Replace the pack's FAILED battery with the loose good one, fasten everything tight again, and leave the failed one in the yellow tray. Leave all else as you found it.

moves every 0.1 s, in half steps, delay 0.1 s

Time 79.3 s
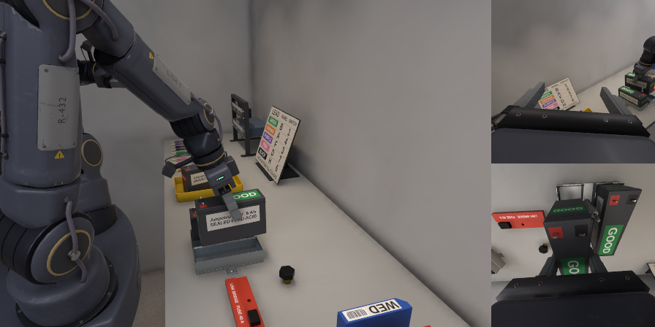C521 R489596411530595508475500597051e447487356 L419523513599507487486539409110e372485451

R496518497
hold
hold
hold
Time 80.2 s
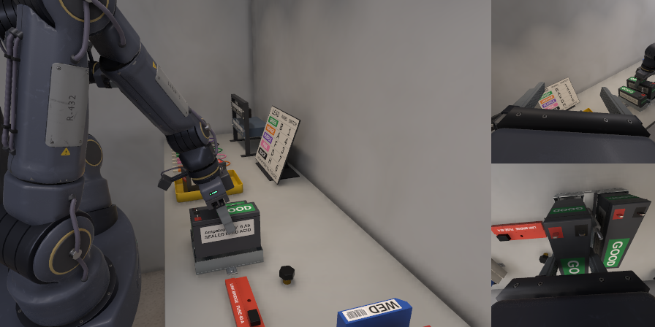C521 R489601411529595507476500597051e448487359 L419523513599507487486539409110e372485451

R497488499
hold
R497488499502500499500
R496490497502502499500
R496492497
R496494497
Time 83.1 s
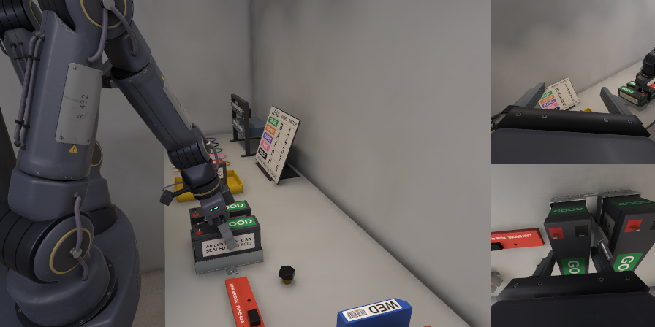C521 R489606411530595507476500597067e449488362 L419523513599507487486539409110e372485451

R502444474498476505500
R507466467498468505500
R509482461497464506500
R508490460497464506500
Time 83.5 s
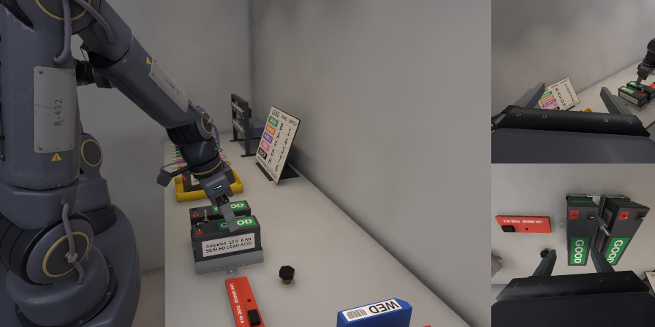C521 R490596405524596511458500591067e448487346 L419523513599507487485539409110e372485451

R508494460497464506500
R506498460496464505500
R505498463496464505500
R505498463494464506500
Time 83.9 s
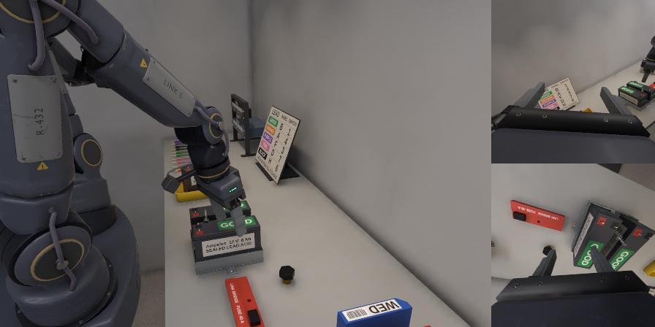C521 R491595396515598514433500574067e447488339 L419523513599507487485539409110e372485451

R506500465494464506500
R506502465495464503500
R506502465495464503500
R506504465493464504500
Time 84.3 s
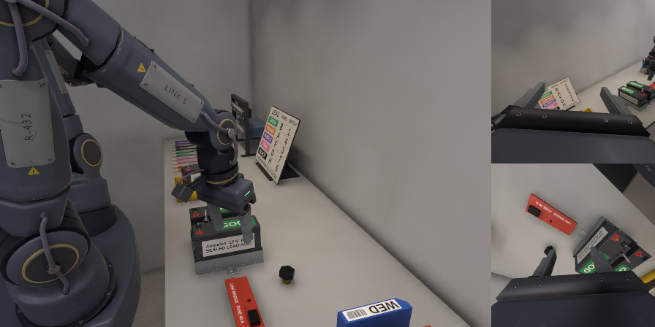C521 R493595388508599514415500553067e447488335 L419523513599507487486539409110e372485451

R506508465493464504500
R506514465493462504500
R505518468494464501500
R505522470494464501500
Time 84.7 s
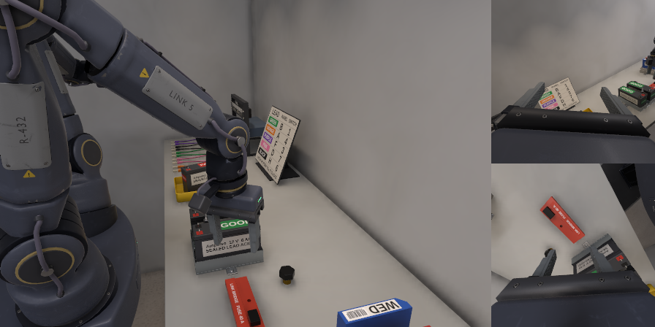C521 R494598382503599511405500531067e449489335 L419523513599507487486539409110e372485451

R504526473492464502500
R504530478491466500500
R503536480493464499500
R502540483493464499500
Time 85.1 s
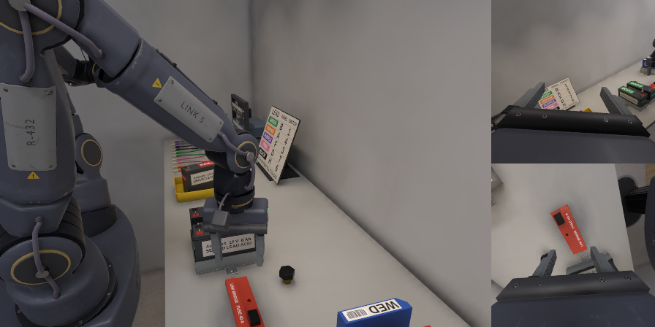C521 R496605376500600505400500501067e454491337 L419523513599507487486539409110e372485451

R501544488493464499500
R501546493495470498500
R500542496496476497500
R498524496497486499500
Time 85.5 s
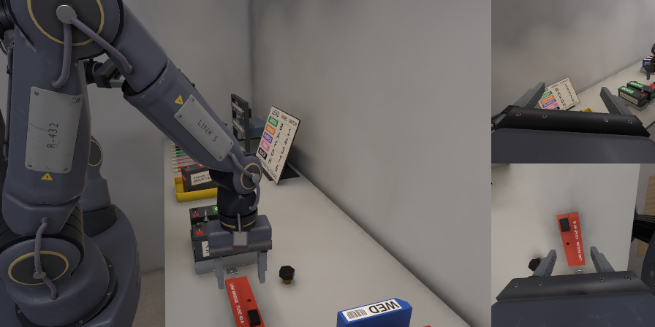C521 R496614374500600501402500480067e463494341 L419523513599507487486539409110e372485451

hold
hold
hold
R500520500500500500493
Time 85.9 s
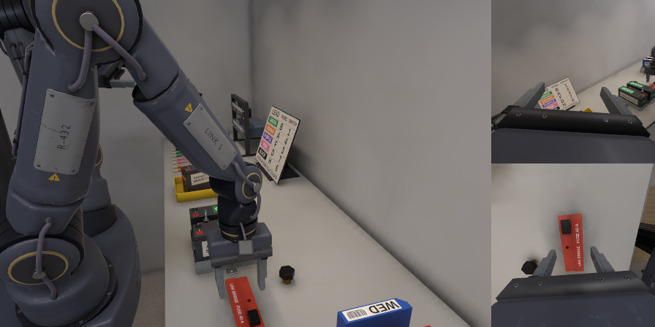C521 R496616374500600500403500476067e463494341 L419523513599507487486539409110e372485451

R500540500
R500544500
R500536500
R500520500
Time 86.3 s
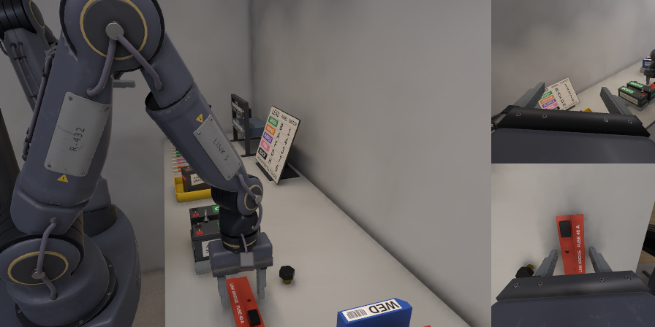C521 R496624374500600500403500476060e471498346 L419523513599507487486539409110e372485451

hold
hold
R499498498502500499474
hold
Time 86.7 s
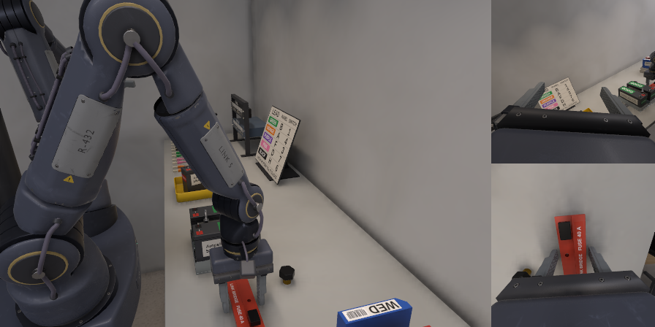C521 R496625374500600500403500476053e471498346 L419523513599507487486539409110e372485451

hold
hold
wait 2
R497468499
R497432499
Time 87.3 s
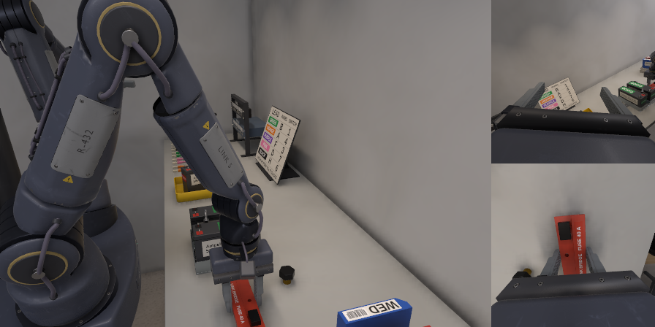C521 R496625374500600500403500476048e469497344 L419523513599507487486539409110e372485451

R498408501
R498398501
R492394511
R485398524
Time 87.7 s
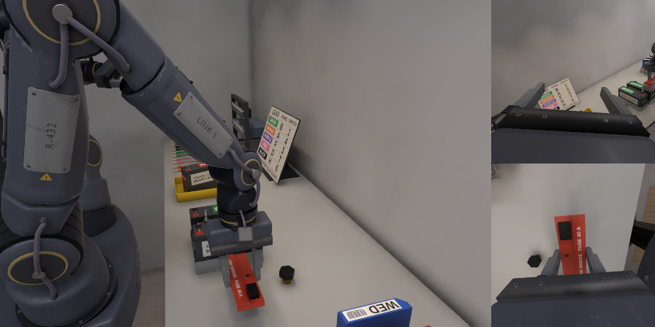C521 R496604375500600501403500476048e453490336 L419523513599507487486539409110e372485451

R473414546498500501500
R460438566
R453464582
R446486590
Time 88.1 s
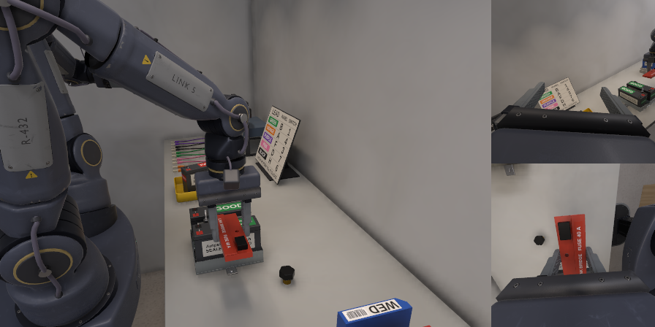C521 R489588386500600500403500476048e447489335 L419523513599507487486539409110e372485451

R446498594
R448502593
R445506593502500499500
R449514584
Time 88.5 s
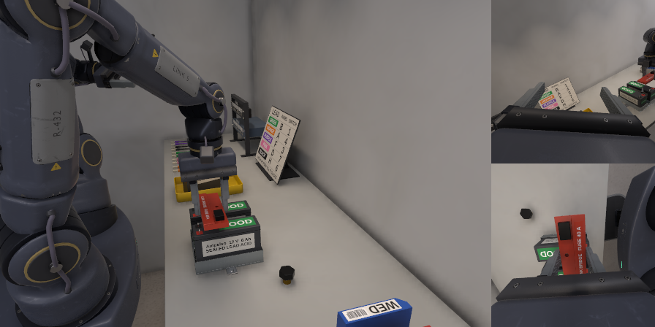C521 R478588407500600499403500476048e453489346 L419523513599507487486539409110e372485451

R467526556
R483536527
R494524506
hold
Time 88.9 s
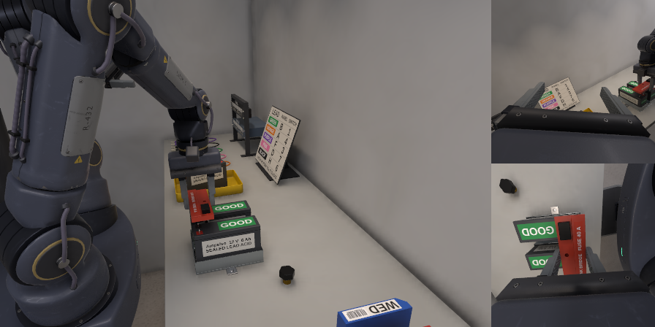C521 R471594418500600500403500476048e457490355 L419523513599507487486539409110e372485451

hold
hold
R501500497
R501502497
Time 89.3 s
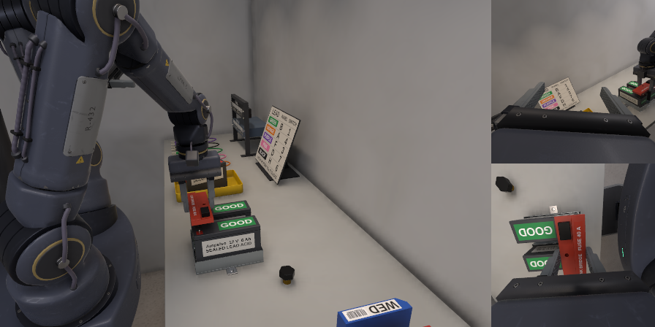C521 R471594417501600500403500476048e457490355 L419523513599507487486539409110e372485451

R501504497
R499506498
R499506498
R499506498
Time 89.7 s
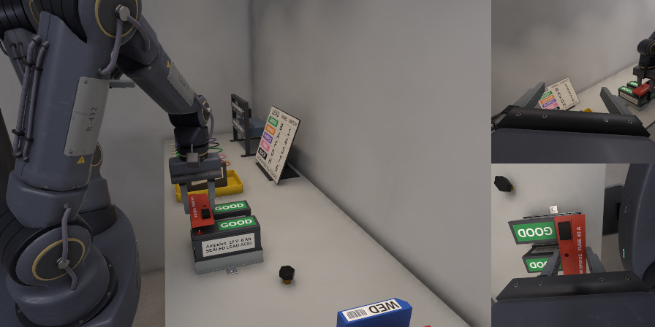C521 R472595417500600500403500476048e457490356 L419523513599507487486539409110e372485451

hold
hold
hold
R499510498
R499520498
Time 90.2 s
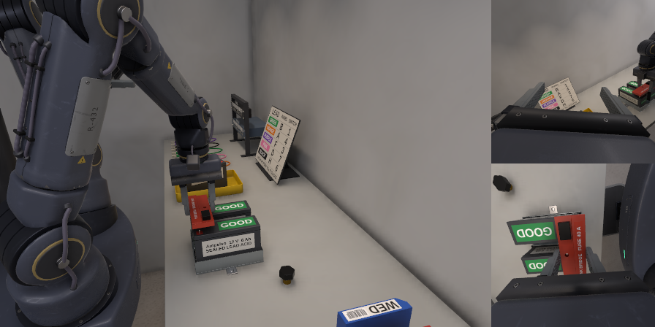C521 R472597417500600500403500476048e458491356 L419523513599507487486539409110e372485451

R499520498
R499514498
R499512498
R499508498500500500516
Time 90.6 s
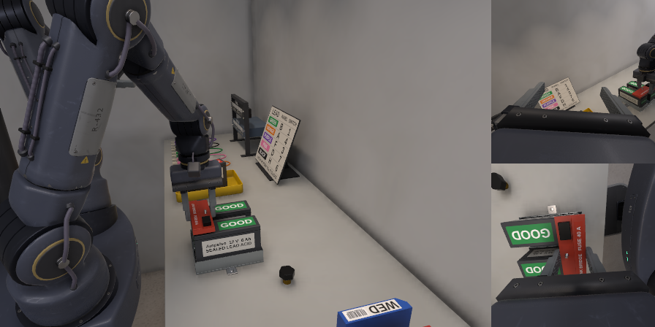C521 R472601417500600500403500476048e460492359 L419523513599507487486539409110e372485451

hold
R499502498
hold
hold
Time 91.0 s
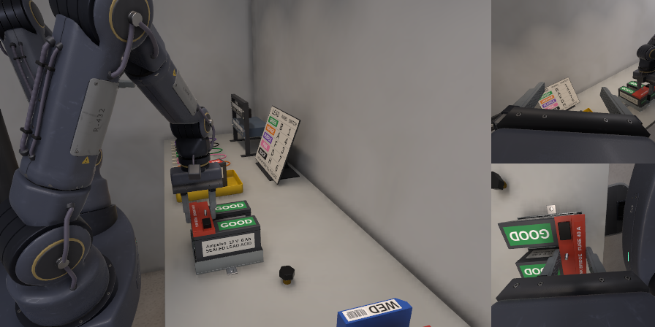C521 R472601417500600500403500476055e460492359 L419523513599507487486539409110e372485451

hold
hold
hold
R510470493500496500500
R525446482500492500500
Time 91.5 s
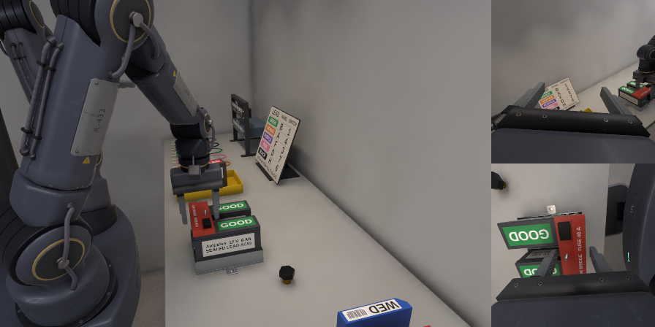C521 R473599417500600500403500475064e459491357 L419523513599507487486539409110e372485451

R552456466500482500500
R581478452500472500497
R592494447501466502500
R590500448500464500500
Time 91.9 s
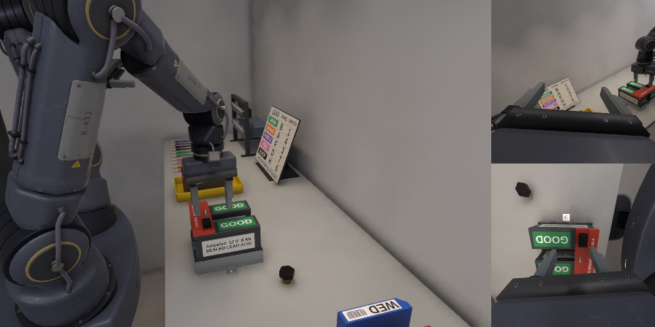C521 R488593408499600500410500457064e460492348 L419523513599507487486539409110e372485451

R586500450499462498500
R583500451499460498495
R583508451500460500500
R579520453500462500500
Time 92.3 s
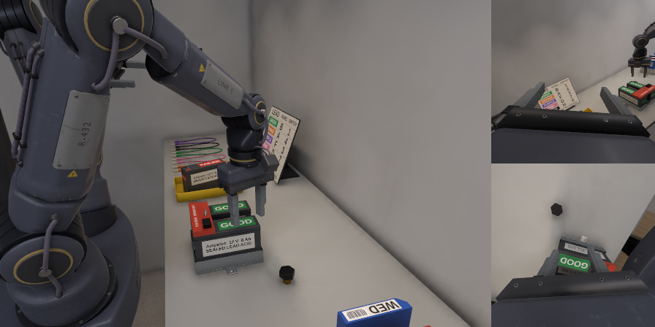C521 R504593399500600500423500436056e466495344 L419523513599507487486539409110e372485451

R571548460501462497500
R557572467501464497500
R533582480500470500500
R513576491500478500500
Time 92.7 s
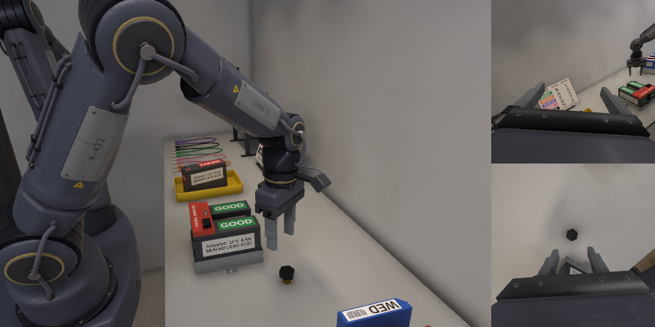C521 R519605391499600500444500417056e477503344 L419523513599507487486539409110e372485451

R503546496
hold
R497498499
hold
